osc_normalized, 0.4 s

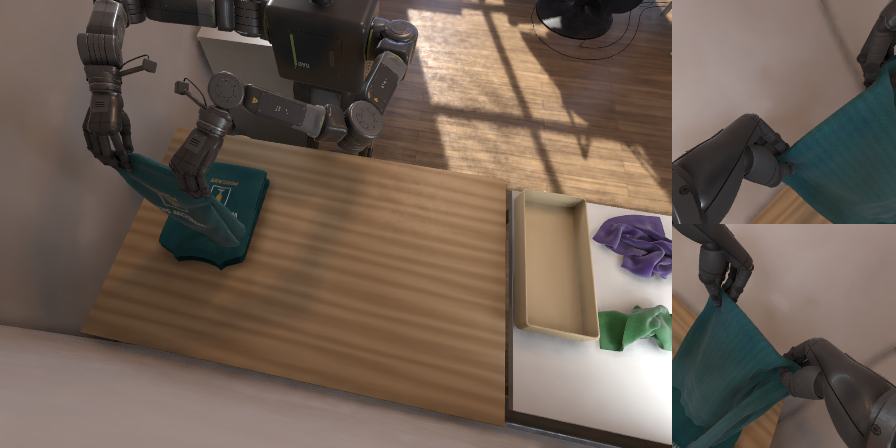R 564 -297 403, 35 12 -93, 88 31 37, 2, tips 21 62 115, 23 81 129, 3 77 126, -12 76 122, -27 78 109. L 604 -110 411, 36 -8 -93, -90 21 -37, 4, tips 14 -31 125, 21 -51 126, 3 -50 126, -13 -48 122, -28 -48 109. Base. Camera 873 308 1070, -38 -13 -92, -29 96 -1

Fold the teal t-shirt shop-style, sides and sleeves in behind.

[-0.002, -0.016, -0.003, 0.000, 0.000, 0.000, 1.00, 0.000, 0.000, 0.000, 0.000, 0.000, 0.000, 0.000, 0.000, 0.000, 0.000, 0.000, 0.000, 0.000, 0.000, 0.000, -0.002, -0.016, -0.001, 0.000, 0.000, 0.000, 1.00, 0.000, 0.000, 0.000, 0.000, 0.000, 0.000, 0.000, 0.000, 0.000, 0.000, 0.000, 0.000, 0.000, 0.000, 0.000, 0.000, 0.000, 0.000]
